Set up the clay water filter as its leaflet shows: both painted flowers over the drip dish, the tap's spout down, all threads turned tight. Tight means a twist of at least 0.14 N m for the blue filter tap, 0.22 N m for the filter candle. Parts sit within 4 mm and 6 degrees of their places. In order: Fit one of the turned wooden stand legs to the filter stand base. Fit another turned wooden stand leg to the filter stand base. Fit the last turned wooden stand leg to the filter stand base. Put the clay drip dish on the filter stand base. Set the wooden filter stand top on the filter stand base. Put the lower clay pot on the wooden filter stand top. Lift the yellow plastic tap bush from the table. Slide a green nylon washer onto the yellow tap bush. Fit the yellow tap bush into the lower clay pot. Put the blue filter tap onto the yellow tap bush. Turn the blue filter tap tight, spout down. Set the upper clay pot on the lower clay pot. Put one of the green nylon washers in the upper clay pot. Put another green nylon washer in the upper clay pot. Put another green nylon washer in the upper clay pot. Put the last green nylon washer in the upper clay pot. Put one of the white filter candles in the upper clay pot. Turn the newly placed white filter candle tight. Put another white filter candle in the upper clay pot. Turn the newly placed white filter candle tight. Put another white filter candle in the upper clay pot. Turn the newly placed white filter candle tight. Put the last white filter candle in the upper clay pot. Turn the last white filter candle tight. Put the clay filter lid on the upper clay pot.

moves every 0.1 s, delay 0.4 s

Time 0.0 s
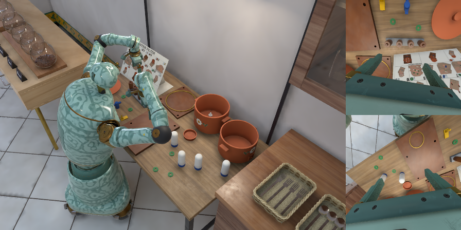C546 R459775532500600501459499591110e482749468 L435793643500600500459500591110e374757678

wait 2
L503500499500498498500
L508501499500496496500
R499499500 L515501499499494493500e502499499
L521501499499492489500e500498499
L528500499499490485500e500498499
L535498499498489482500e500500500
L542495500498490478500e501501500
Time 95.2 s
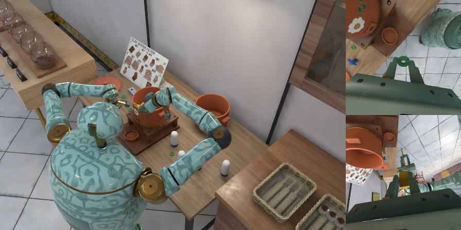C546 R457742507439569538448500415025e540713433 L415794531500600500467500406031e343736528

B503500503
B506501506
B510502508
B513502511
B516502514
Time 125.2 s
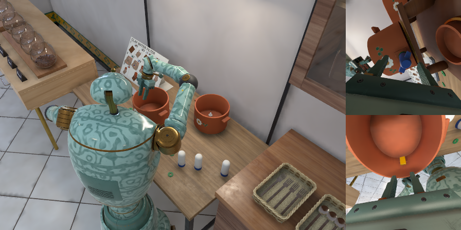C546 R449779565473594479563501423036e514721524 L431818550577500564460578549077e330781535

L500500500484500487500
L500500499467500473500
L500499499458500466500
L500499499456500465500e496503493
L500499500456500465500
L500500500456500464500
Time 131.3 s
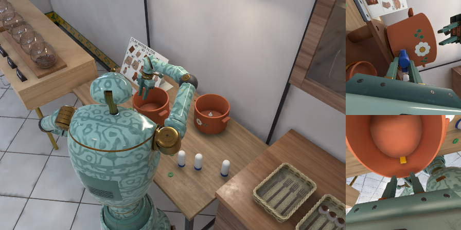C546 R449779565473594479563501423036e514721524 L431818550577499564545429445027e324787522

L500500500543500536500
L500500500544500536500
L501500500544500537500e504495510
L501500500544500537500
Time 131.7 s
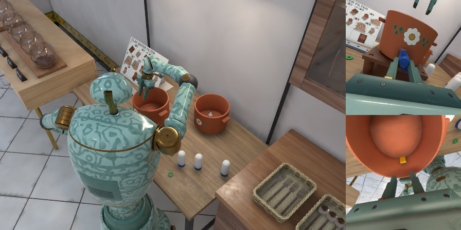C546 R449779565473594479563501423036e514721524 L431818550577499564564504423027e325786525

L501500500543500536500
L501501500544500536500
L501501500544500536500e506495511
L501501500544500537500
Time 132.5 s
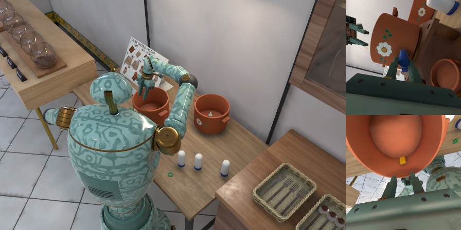C546 R449779565473594479563501423036e514721524 L431818550577499564492599512027e328783532

L500502500
hold
L500502500500500500540
L500502500499500500540
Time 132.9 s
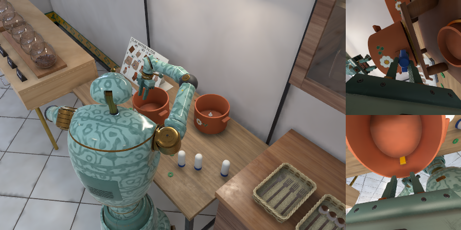C546 R449779565473594479563501423036e514721524 L431817550577499564461579548027e329781534

L501502500499499501540
L501499500500499500521
hold
hold
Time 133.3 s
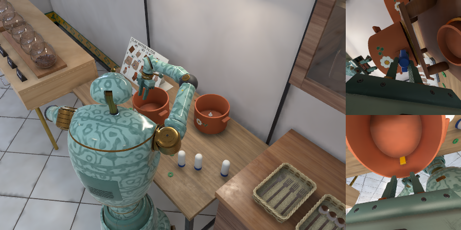C546 R449779565473594479563501423036e514721524 L431818550577499563461579548057e329781534

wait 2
L500500499498500499500
L500499499483500487500
L500499500466500473500e496502495
L499500500457500465500
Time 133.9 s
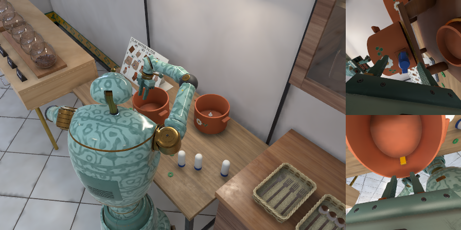C546 R449779565473594479563501423036e514721524 L431818550577499564461579548078e330782534

L500500499455500463500
L500499499455500463500e496504492
L500499499455500463500
L500499500455500464500
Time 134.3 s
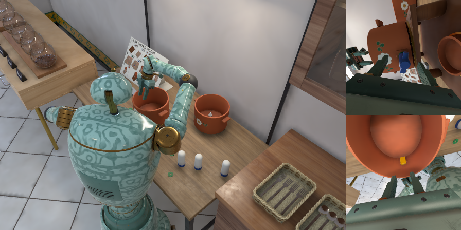C546 R449779565473594479563501423036e514721524 L431818550577500564484597519078e328783532

L500500500455500464500
L500499500455500463500e497503493
L500499499455500463500
L500499499454500463500
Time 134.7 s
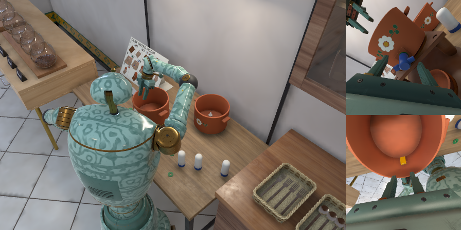C546 R449779565473594479563501423036e514721524 L431818550577500564537582456078e326784528

L499500499454500463500
L499500500455500464500e497503494
L500499500455500464500
L501499499455500464500
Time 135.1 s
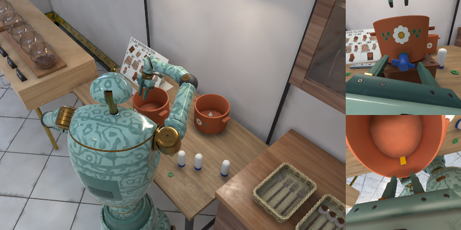C546 R449779565473594479563501423036e514721524 L431818550577500564563511423078e325786525

L500499499455499464500
L499499499455499464500e499503493
L500499500457500465500
L500500500472500477500
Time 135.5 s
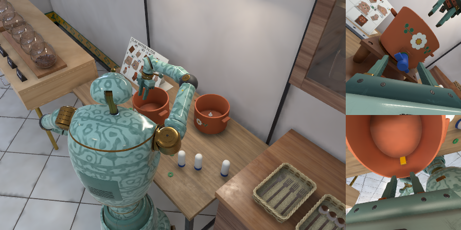C546 R449779565473594479563501423036e514721524 L431818550577500564547432443078e323788521

L500500500489500491500
L500500499498500498500
hold
hold
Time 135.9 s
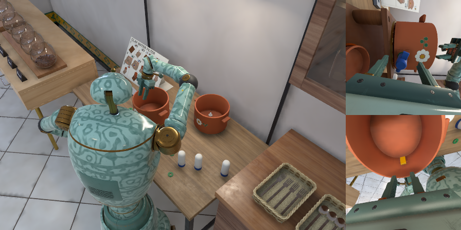C546 R449779565473594479563501423036e514721524 L431818550577500564501400498078e323789518

L500499500500500501460
L500499500500500501460
L500499500500500500460
hold
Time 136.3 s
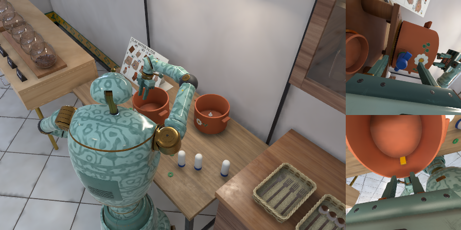C546 R449779565473594479563501423036e514721524 L431818550577500564497400503078e323789518

hold
hold
L500500499501500500494
hold
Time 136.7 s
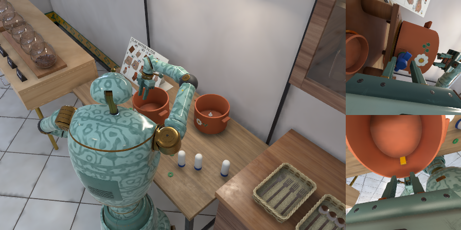C546 R449779565473594479563501423036e514721524 L431818550577500564498400503027e323789518

L500500500500500500500
hold
L500499500502500502500
L500499499517500514500
L500500499534500527500
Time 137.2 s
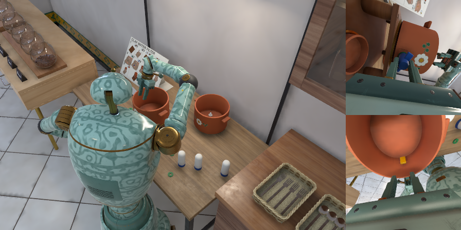C546 R449779565473594479563501423036e514721524 L431818550577500564498400502027e323789518

L500500499543500534500e503496510
L500500500545500536500
L500500500545500537500
L500500500545500537500
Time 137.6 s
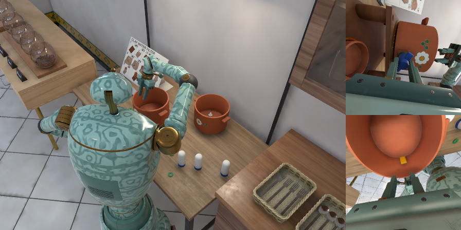C546 R449779565473594479563501423036e514721524 L431818550577500564517404479027e323789519

L500500500545500537500
L500501500545500537500e504496510
L500501500545500537500
L500501500545500537500
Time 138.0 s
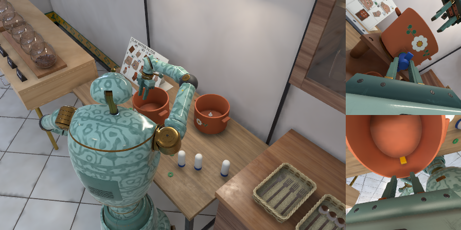C546 R449779565473594479563501423036e514721524 L431817550577499564557457430027e324787523

L500500500544500537500
L500500500544499536500e505495510
L500500500545500536500
L500500500545500537500
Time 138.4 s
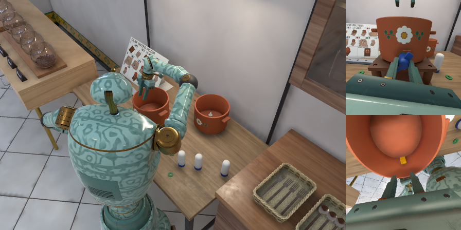C546 R449779565473594479563501423036e514721524 L431818550577499564558540429027e325785526

L500500500545500537500
L500500500545500537500
L500500501545500536500e506495511
L500500500543500535500
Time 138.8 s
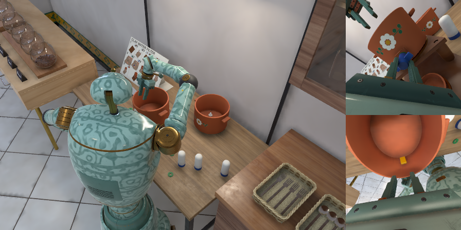C546 R449779565473594479563501423036e514721524 L431818550577500564520595476027e327783530

L500500500528500523500
L500500500511500509500
L500500500502500502500
hold
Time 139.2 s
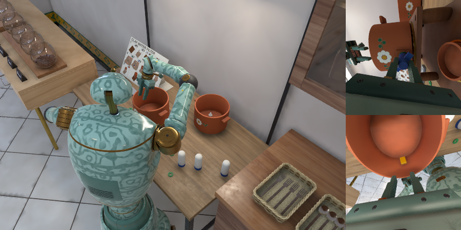C546 R449779565473594479563501423036e514721524 L431818550577499564468586539027e329782534

L500500500499500500540
L500500500500500500540
L500500500500499501540
L500499500500500500515
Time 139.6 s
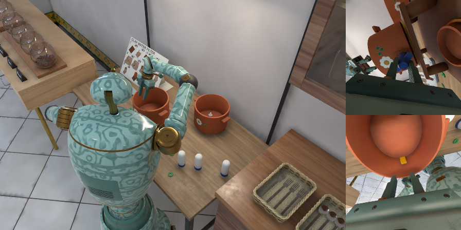C546 R449779565473594479563501423036e514721524 L431818550577499564462579547027e330781534

L500499500500500500500
hold
hold
hold
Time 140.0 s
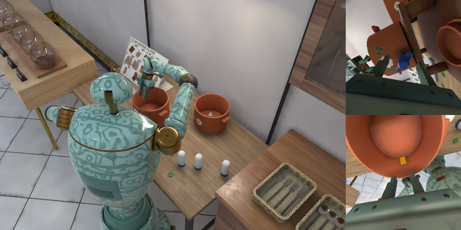C546 R449779565473594479563501423036e514721524 L431818550577500564461579547078e330781534

hold
L500500499489500491500
L500500499471500477500
L500500499459500467500e496503493
L500499499457500464500
L501499499456500464500
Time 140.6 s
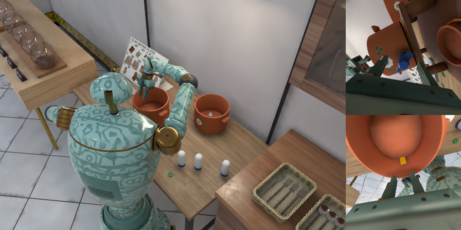C546 R449779565473594479563501423036e514721524 L431818550577500564462580546078e329782534

L500500500456500465500
L500499500456500465500e496504493
L500499500456500464500
L500499500456500464500
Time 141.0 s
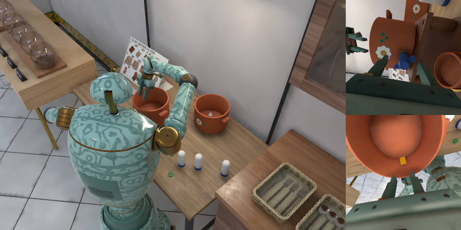C546 R449779565473594479563501423036e514721524 L432818550577500564507599492078e327783530

L499500499456500464500e497503492
L499500499456500464500
L500500499456500465500
L500500499456500465500
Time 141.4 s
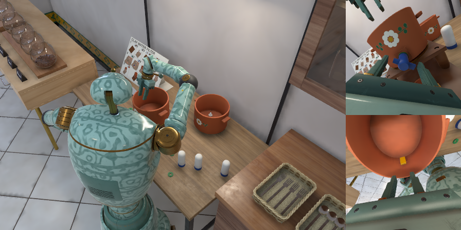C546 R449779565473594479563501423036e514721524 L432818550577500564551559438078e326785527

L500499500456499464500e498504493
L500499500455500464500
L500499500456500465500
L500500499456500465500
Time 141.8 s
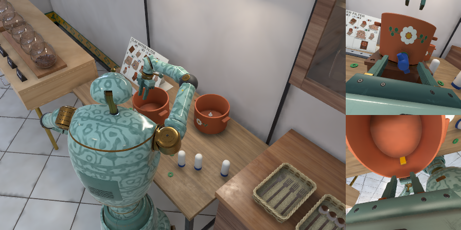C546 R449779565473594479563501423036e514721524 L431818550577500564562480424078e324787523

L500499499456500465500e499503494
L500499499456500464500
L500500500456500464500
L500500499456500465500e499503493
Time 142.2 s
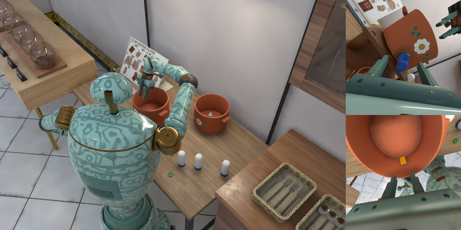C546 R449779565473594479563501423036e514721524 L431818550577500564533414461078e323788520

L500499499456500465500
L500500499456500465500
L500500500457500465500e499503494
L500499500456500465500
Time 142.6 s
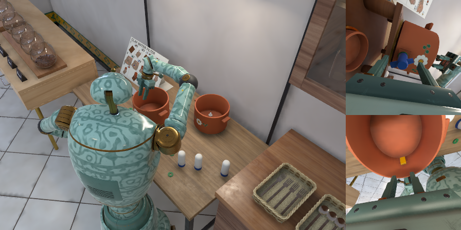C546 R449779565473594479563501423036e514721524 L432818550577500564481405523078e323790517

L500499500456500465500
L500499499456500464500
L499500499456500464500e499503494
L499500500467500473500
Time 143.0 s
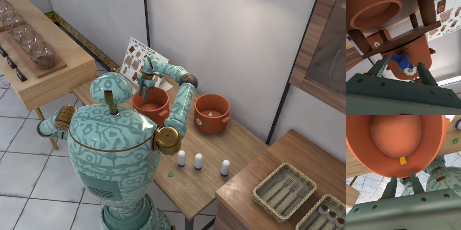C546 R449779565473594479563501423036e514721524 L432818550577500564442457569078e322791514

L500500500484500487500
hold
hold
L500499500501500501460
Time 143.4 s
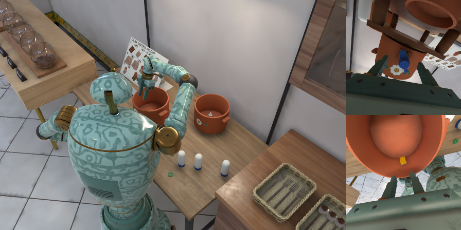C546 R449779565473594479563501423036e514721524 L431818550577500564440536572078e322792511

L500499500500500500460
L500499500500500500460
L500500499500500500485
hold
